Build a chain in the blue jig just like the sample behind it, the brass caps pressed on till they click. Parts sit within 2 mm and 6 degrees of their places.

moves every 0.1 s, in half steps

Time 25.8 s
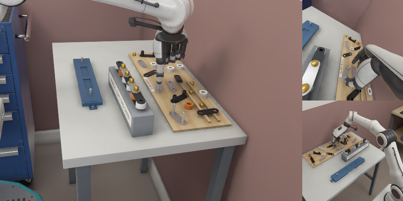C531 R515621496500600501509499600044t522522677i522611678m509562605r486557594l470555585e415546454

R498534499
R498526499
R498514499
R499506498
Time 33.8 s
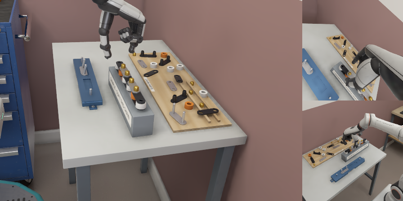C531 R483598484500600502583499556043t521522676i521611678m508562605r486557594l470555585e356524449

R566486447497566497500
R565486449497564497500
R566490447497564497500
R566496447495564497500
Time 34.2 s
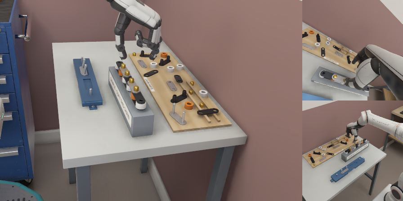C531 R497595473500600502599500510043t521522676i521611678m508562605r486557594l470555585e362524450

R566508447494566498500
R566520447496568499500
R569540444496570499500
R571554443494570498500
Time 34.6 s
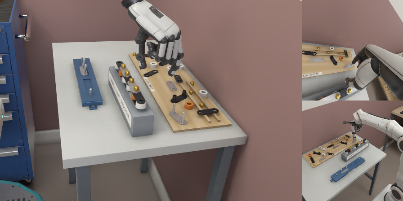C531 R512601461499600502591501459043t521522676i521611678m508562605r486557594l470555585e376526452

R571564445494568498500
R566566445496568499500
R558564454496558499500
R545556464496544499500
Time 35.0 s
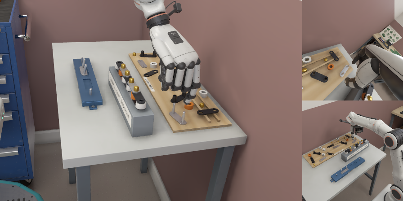C531 R526614450500600502563501423043t521522676i521611678m508562605r486557594l470555585e398534455

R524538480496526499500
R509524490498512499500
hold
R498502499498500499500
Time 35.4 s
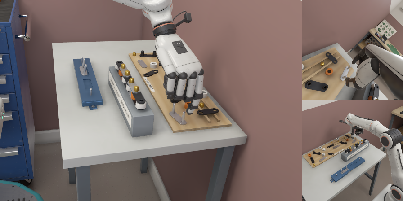C531 R528619448500600501556501417043t521522676i521611678m508562605r486557594l470555585e404538456

hold
hold
hold
R503502503
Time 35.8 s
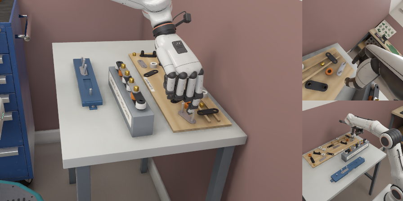C531 R528619448500600500556500417043t521522676i521611678m508562605r486557594l470555585e404538457

R509508505500502500500
R513516506499504502500
R515522506500504500500
R513526506498504499500
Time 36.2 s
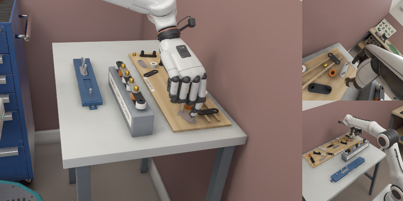C531 R532623449500600500554500416043t521522676i521611678m508562605r486557594l470555585e408541458

R509526505498504499500
R506518502
R500512500
hold
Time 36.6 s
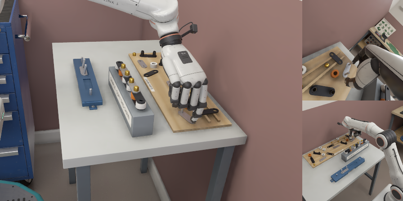C531 R533627450499600499553500415043t521522676i521611678m508562605r486557594l470555585e411543459

hold
hold
Rt500505501i500495500
hold
Rt500505500i500495500
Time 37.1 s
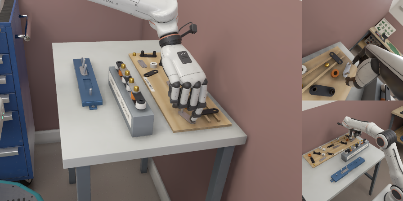C531 R533627450500600499553500415038t521526677i521607678m508562605r486557594l470555585e411543459

Rt500506500i500495500
Ri500495500
Rt500505500i500495500
Rt500505500i500495500
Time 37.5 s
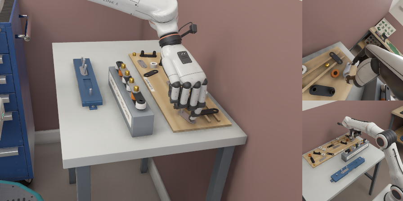C531 R533627450500600499553500415029t521532677i522603678m508562605r486557594l470555585e411543459

Rt500505500i500494500
Rt500504500i500494500
Rt500505500i499494500
Rt500505500i499494500
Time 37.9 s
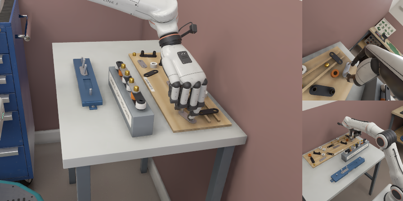C531 R533627450500600499553500415021t521537677i522596679m508562605r486557594l470555585e411543459

Rt500505500i500493500
Rt500505500i500493500
Rt500505500i500493500
Rt500505500i501493500
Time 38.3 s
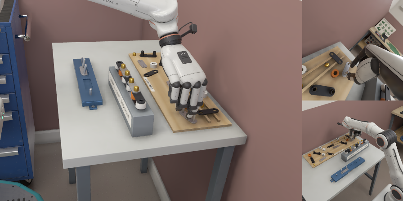C531 R533627450500600499553500415010t521544677i522588679m508562605r486557594l470555585e411543459

Rt500505500i501492500
Rt500505500i501493500
Rt500505500i501492500
Rt500505499i501493499
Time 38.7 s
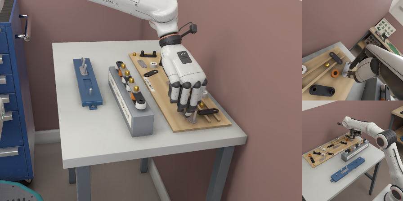C531 R533627450500600499553500415000t521549677i523580679m508562605r486557594l470555585e411543459

Rt500506500
Rt500505500
Rt500504500
Rt500502499
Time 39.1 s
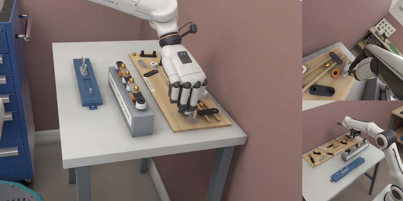C531 R533627450500600499553500415000t521555677i524575678m508562605r486557594l470555585e411543459

Rt500505498i500495498m500500499r500500499l500500499
Rt501508497i501491497m501500495r500500496l500500496
Rt501504499i501496499m501500497r500500497l500500497
R497498497t500488501i499513502m500499500r500500499l501500500
Rt501477501i498529501m500499503r500500503l500500502
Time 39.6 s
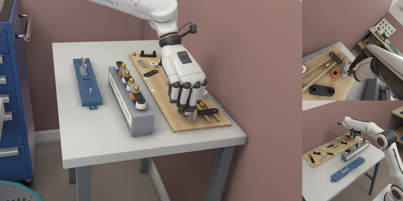C531 R533627449500600499553500415000t522550677i523581679m509562603r486557591l470555582e411543458

Rt500472500i498530500m500500503l500500503
Rt499476500
Ri499512499
Rt500494500
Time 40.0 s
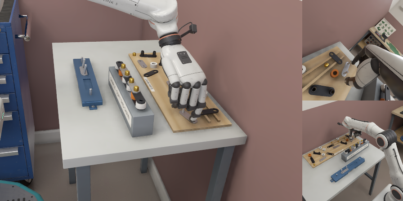C531 R533627449500600499553500415040t521523677i522607678m509562605r486557593l470555585e411543458

hold
hold
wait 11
R504498501
R510498503500498500500
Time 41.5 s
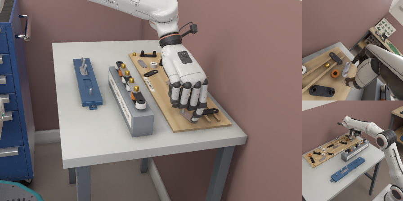C531 R533627450500600499553500415043t521522677i521611678m509562605r486557593l470555585e411543458

R513498506502496501500
R515498506
R512498503501498498500
R508500502501498498500
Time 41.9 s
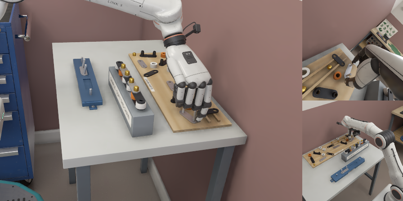C531 R536627451500600500555500416043t521522677i521611678m509562605r486557593l470555585e414545459

R504496501
hold
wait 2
Rt500508500i500495500
hold
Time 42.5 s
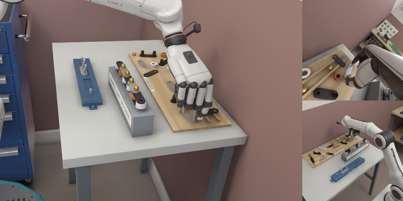C531 R537627451500600500555500417038t521526677i521608678m509562605r486557593l470555585e414546459

Rt500507500i500495500
Rt500499500i500495500
Rt500503499i500497499
Rt501507499i501494499m500500497r500500497l500501498
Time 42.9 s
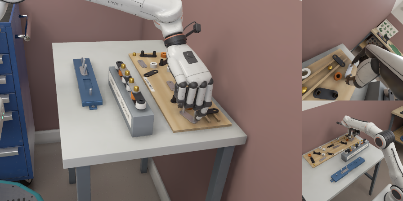C531 R537627451500600500555500417034t521528677i521605678m509562605r486557593l470555584e414546459

Rt501512498i501492499m500499495r500500496l501501496
Ri501491499r500500496
Ri501490499m500500495r500500496l501501496
Rm500500495r500500496l501501497
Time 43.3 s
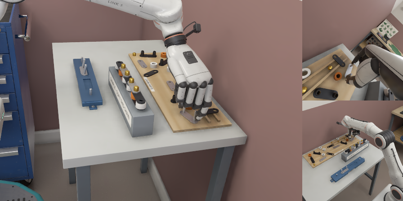C531 R537627451500600500555500417032t522530676i521605678m509561598r486557588l470557579e414546459

Rm500500496r500501496l501501497
Rm500500496r499501496l500501497
Rm500500496r499501496l500500497
R498494499m500500496r499501496l500501497
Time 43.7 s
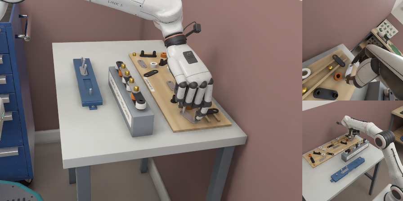C531 R537627451500600500555500417032t521530676i521605678m509561593r486558583l470558575e414546459

R498488499m500501497l500501497
R489472503
R474456512500502500500m500502498r500502498l500501498
R453440522500504500500
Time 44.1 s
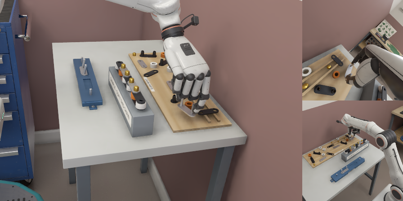C531 R533620452500600500554500416033t521530676i521605678m509563589r486559580l469559572e411543459

R430430531500508500500
R410424540499510502500
R403424544499510502500
R401430546499510502500
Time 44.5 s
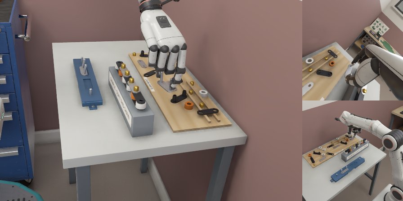C531 R515605461502600500548499412033t521530676i521605678m509564589r486560579l469560572e396534460

R396430547499512504500
R394440548501512504500
R391454549501512504500
R389478549501512504500
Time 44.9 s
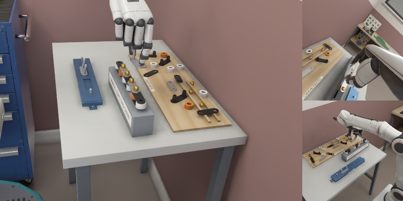C531 R492593472502600500540499408033t521530676i521605678m509564589r486560579l469560572e380528459

R387502550501512504500
R392532548499512504500
R399556545499510504500
R408576542500510506500
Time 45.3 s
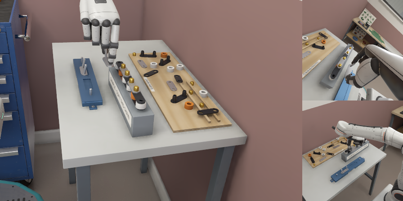C531 R469602482502600500533499405033t521530676i521605678m509564589r486560579l469560572e367525456

R413588537501510504500
R428582530501508504500
R444570522501506504500
R465552513
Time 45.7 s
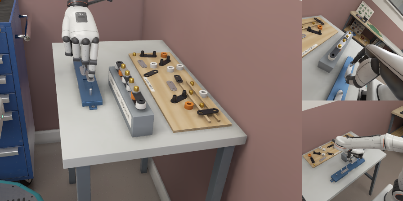C531 R455618488501600499527499404033t521530676i521605678m509564589r486560579l469560572e365525456

R484532506
R496514501
hold
R499500498502500501500
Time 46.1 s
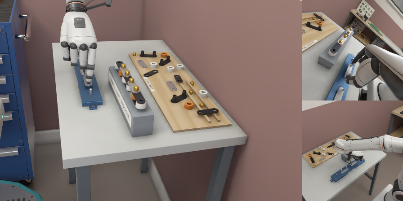C531 R454622489500600500527500404033t521530676i521605678m509564589r486560579l469560572e365525456

R498498499
hold
R500498500
R501502502502502499500
R501504502
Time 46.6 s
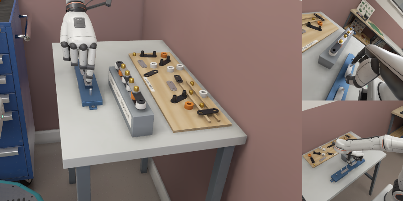C531 R454622490501600501527501404033t521530676i521605678m509564589r486560579l469560572e365525456

R500506500
R500508500
R500508500
R499508498
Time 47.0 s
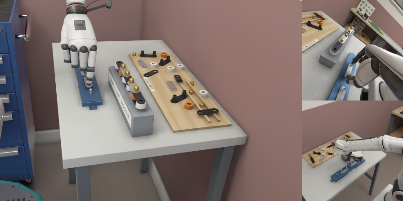C531 R454624490501600501526501404033t521530676i521605678m509564589r486560579l469560572e366525457

R499506498
R499504498
hold
hold
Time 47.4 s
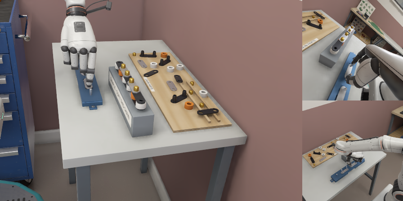C531 R454625490501600501526501404033t521530676i521605678m509564589r486560579l469560572e366525457

hold
R501500498t500505499i500495499
Rt500499500i500499500
Ri500501500
Rt500499500i500502500
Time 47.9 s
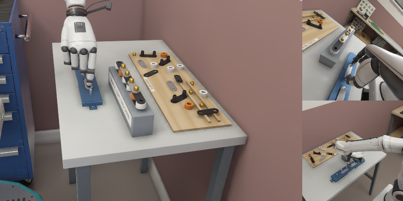C531 R454625490501600501526501404036t521528676i521606678m509564589r486560579l469560572e366525457

Rt500498500i500502500
Rt500497500i500503500
Rt500492500i500506500m500499506r500500504l501498504
Ri500505500m500499508r500498505l500498504
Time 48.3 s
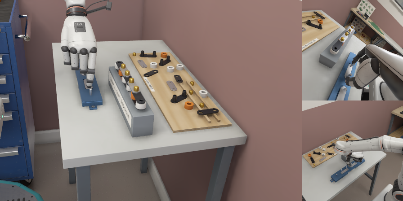C531 R454625490501600501526501404044t521523677i521612678m509563593r486560582l469558574e366525457

Rm500500508r500498510l501497508
Rm500500508l500499505
R498494499m500499507r500499506l500500504
R498488499m500499506r500500503l500500502
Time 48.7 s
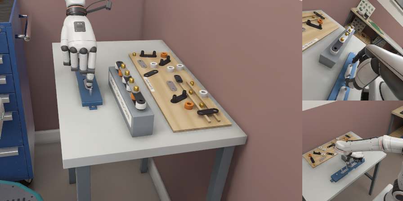C531 R454624490501600501526501404047t521520676i521613678m509562603r486557591l469557581e366525457

R502474499r500500503l501500502
R505454497500496500500l501500502
R518432495500486500500l501500502
R535418493500472500500l500499502
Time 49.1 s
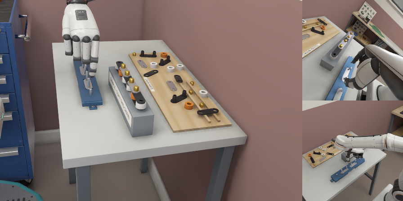C531 R457613489501600501534501406047t521520676i521613678m509562605r486557593l470556584e364525455

R555414490498458499500l500499501
R572418488498446499500
R582432487499438498500
R583456485499436496500
